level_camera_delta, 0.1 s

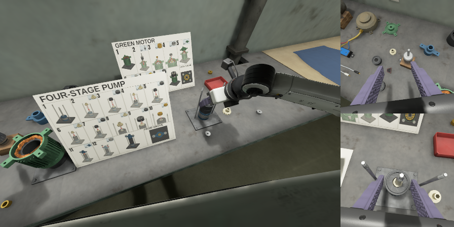R 174 413 382, -17 85 49, 95 0 32, 63. L -649 199 112, -44 82 37, 65 0 76, 63. Base. Camera 529, 0 79 61, 100 0 0

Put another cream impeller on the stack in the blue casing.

R506480487500500500475 L500500500 B500500500
